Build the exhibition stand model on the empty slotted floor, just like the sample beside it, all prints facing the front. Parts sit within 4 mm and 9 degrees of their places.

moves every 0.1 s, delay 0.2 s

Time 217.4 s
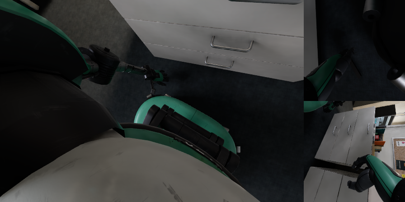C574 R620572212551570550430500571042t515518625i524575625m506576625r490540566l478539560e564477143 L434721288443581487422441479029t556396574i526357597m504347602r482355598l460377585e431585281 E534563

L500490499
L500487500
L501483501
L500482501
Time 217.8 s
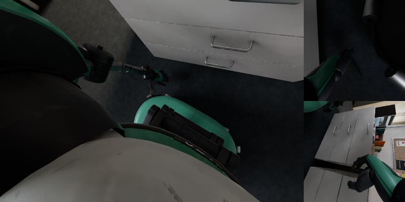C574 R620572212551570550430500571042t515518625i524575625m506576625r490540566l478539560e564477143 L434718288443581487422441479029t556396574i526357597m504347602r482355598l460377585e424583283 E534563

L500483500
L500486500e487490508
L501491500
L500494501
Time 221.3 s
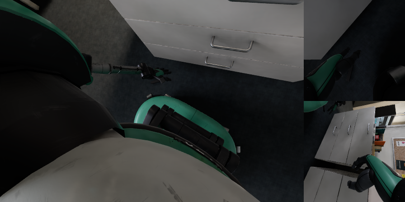C574 R620572212551570550430500571042t515518625i524575625m506576625r490540566l478539560e564477143 L447710284487583447458446427048t569412586i534354593m506343598r477352594l451376581e412580278 E534563

L509500502499480497500
L509500502498480497500
L508500503498481497500
L508499504498481497500e500502494
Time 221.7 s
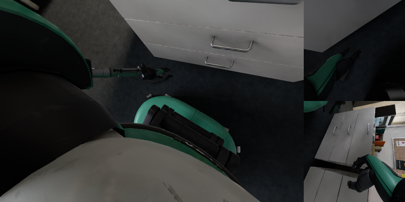C574 R620572212551570550430500571042t515518625i524575625m506576625r490540566l478539560e564477143 L452710284505583444478446419048t569412586i534354593m506343598r477352594l451376581e412581274 E534563

L508500503498480497500e500503492
L508500503499480497500e501503490
L507500504499480497500e502504487
L506499504499480497500
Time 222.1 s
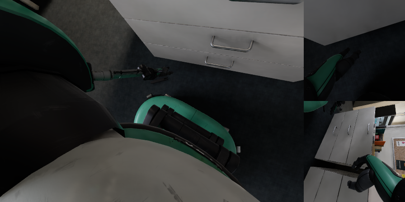C574 R620572212551570550430500571042t515518625i524575625m506576625r490540566l478539560e564477143 L456710286524581446498445417048t569412586i534354593m506343598r477352594l451376581e412582270 E534563

L506500504498480496500
L505501504498481496500
L505501505499481497500
L504500505499480497500
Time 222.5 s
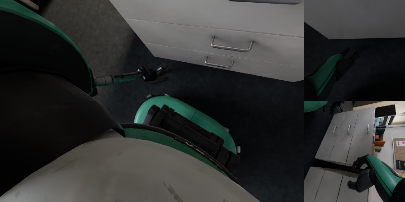C574 R620572212551570550430500571042t515518625i524575625m506576625r490540566l478539560e564477143 L459710288542578453518442420048t569412586i534354593m506343598r477352594l451376581e413584266 E534563

L504500505499480497500
L502501505498480497500
L501501503498480497500
L501501504498480497500
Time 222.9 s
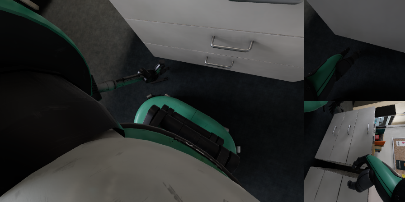C574 R620572212551570550430500571042t515518625i524575625m506576625r490540566l478539560e564477143 L461710290556575465537440429048t569412586i534354593m506343598r477352594l451376581e415585259 E534563

L501501504499481497500
L501501504499481497500
L499501503499480497500
L499502503498480497500
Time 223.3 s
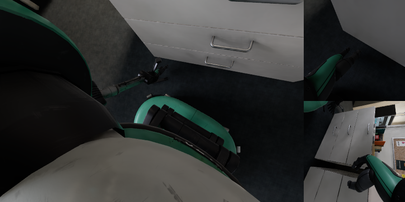C574 R620572212551570550430500571042t515518625i524575625m506576625r490540566l478539560e564477143 L462710292567572480551436442048t569412586i534354593m506343598r477352594l451376581e418587254 E534563

L498502503498480497500
L498502503498480497500
L497502501499480497500
L497502501499481497500
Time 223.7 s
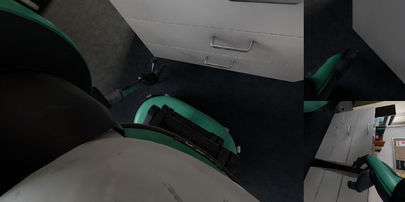C574 R620572212551570550430500571042t515518625i524575625m506576625r490540566l478539560e564477143 L462711294572569496561433458048t569412586i534354593m506343598r477352594l451376581e422588250 E534563

L496502500499481497500
L497502501499483498500
L497502500499486498500
L498501500499491499500
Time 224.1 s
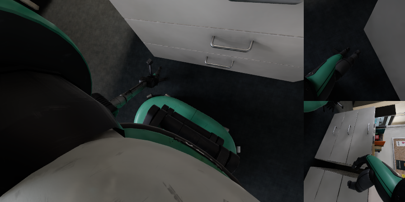C574 R620572212551570550430500571042t515518625i524575625m506576625r490540566l478539560e564477143 L460712295574566516568430478048t569412586i534354593m506343598r477352594l451376581e428589244 E534563

hold
L500500500
hold
hold
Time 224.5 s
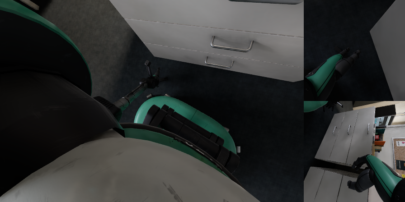C574 R620572212551570550430500571042t515518625i524575625m506576625r490540566l478539560e564477143 L460712295573565521569429484048t569412586i534354593m506343598r477352594l451376581e430589242 E534563

L501501501501499499500
L502502501501498499500
L502504501502498499500
L502505500502497499500
L502505500502497499500
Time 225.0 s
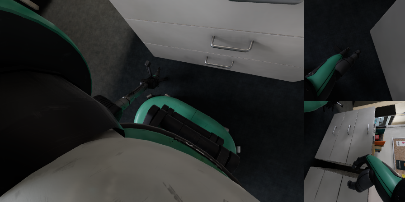C574 R620572212551570550430500571042t515518625i524575625m506576625r490540566l478539560e564477143 L461713296573564524568428485048t569412586i534354593m506343598r477352594l451376581e431590244 E534563

L503504500
L501502501501499500500
L500501500
hold
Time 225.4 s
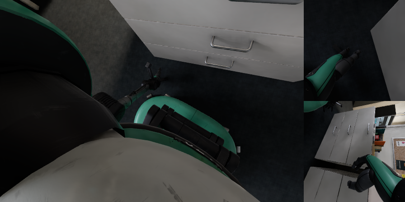C574 R620572212551570550430500571042t515518625i524575625m506576625r490540566l478539560e564477143 L461715296573563527568428485048t569412586i534354593m506343598r477352594l451376581e433590246 E534563

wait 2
L500500500
L500501500
L500502500
L500503501
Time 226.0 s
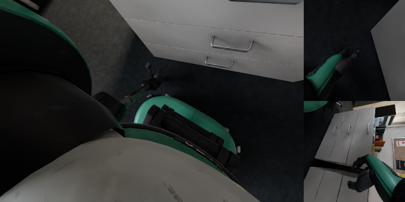C574 R620572212551570550430500571042t515518625i524575625m506576625r490540566l478539560e564477143 L461715296573563527568428485048t569412586i534354593m506343598r477352594l451376581e433590246 E534563

L499503500
L500503500
L500503499
L500502500
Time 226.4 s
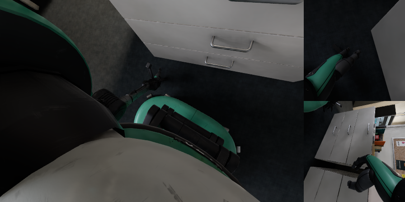C574 R620572212551570550430500571042t515518625i524575625m506576625r490540566l478539560e564477143 L461716296573563527568428485048t569412586i534354593m506343598r477352594l451376581e433591249 E534563

L499502500
L500502500
L500502500r500498498
hold
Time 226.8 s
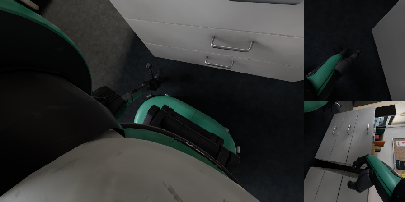C574 R620572212551570550430500571042t515518625i524575625m506576625r490540566l478539560e564477143 L461717296573563527568428485048t569412586i534354593m506343598r476352594l451376581e434591251 E534563

L500501500
L500501500m499500499r501500500
L500501500
L501501500
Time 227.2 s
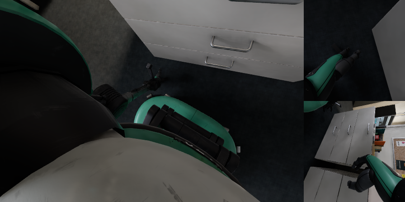C574 R620572212551570550430500571042t515518625i524575625m506576625r490540566l478539560e564477143 L461718296572563527568428485048t569412586i534354593m506343598r476351592l451376581e434591252 E534563

Lm498499498
Lm498499498r502501501
hold
L501500500m498498497
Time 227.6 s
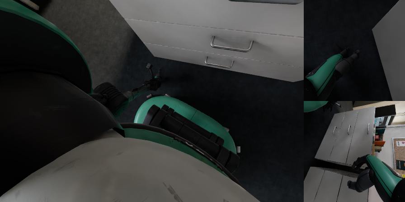C574 R620572212551570550430500571042t515518625i524575625m506576625r490540566l478539560e564477143 L461718296572563527568428485047t569412586i534354593m506345601r476352593l451376581e435591253 E534563

Lm498498496r502501502
Lm497498495
Lm497497494
Lm497496493r502500500
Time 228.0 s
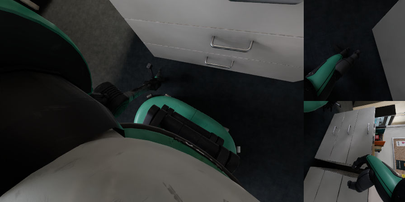C574 R620572212551570550430500571042t515518625i524575625m506576625r490540566l478539560e564477143 L461719296572564527569429485047t569412586i534354593m507346602r477353594l451376581e436591254 E534563

Lm497495492r502499500
Lm496494490
Lm496494489
Lm495493487
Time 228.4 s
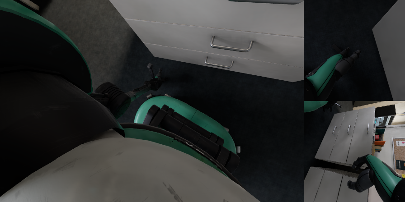C574 R620572212551570550430500571042t515518625i524575625m506576625r490540566l478539560e564477143 L461719297571565527570430486047t569412586i534354593m507346602r477353594l451376581e437591254 E534563

L499497500501500496500m495492485r502499499
L498495501501500494500m494491483
L498493502501500493500
L496492504m492496493r498501501
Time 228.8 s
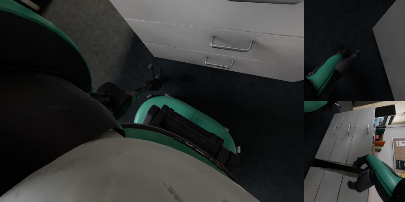C574 R620573212551570550430500571042t515518625i524575625m506576625r490540566l478539560e564477143 L462720296571565525570430485050t569412586i534354593m508340590r480351593l451376581e437592254 E534563

Lm492498497
L499493503m494500500r497500499
Lm497501503
Lm499502504r498498497
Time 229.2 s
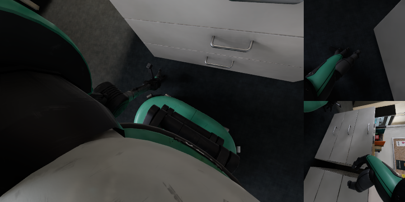C574 R620572212551570550430500571042t515518625i524575625m506576625r490540566l478539560e564477143 L460719296572564527568428487052t569412586i534354593m502336583r479353595l451376581e434591254 E534563

Lm499502506r498499498
Lm500503506
Lm501503506r500499499
Lm503504507r502499499
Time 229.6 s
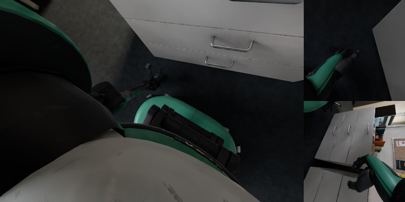C574 R620572212551570550430500571042t515518625i524575625m506576625r490540566l478539560e564477143 L461718296574562527566427485052t569412586i534354593m502336586r475353593l451376581e433591254 E534563

Lt498496497i498500500
Lt496491493i495502502m501504507r503501502l501501501
Lt490487490i493502503m499504506r503501502l504501502
Lt493490491i495502503r503502503l507501503
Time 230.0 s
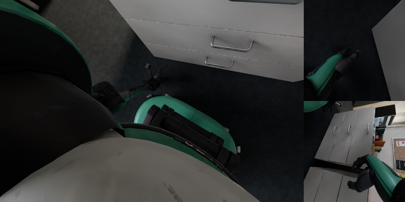C574 R620572212551570550430500571042t515518625i524575625m506576625r490540566l478539560e564477143 L461717296574561528566426485046t568408583i532355594m506340594r476352593l451376582e432591254 E534563

Lt490492495m499503504r506501502l507500502
Lt494496498i499501501m498502503r504501502
Lm498502503r504501501
Lm497502503r505500500
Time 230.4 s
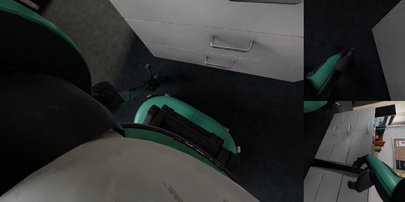C574 R620572212551570550430500571042t515518625i524575625m506576625r490540566l478539560e564477143 L461717296574561528566426485032t557397575i527357597m507343598r478355597l459377585e432591254 E534563

Lm496502503
Lm496503503r506499499
Lt501500500m495503503r506499499
L501499500m494502501r507499499
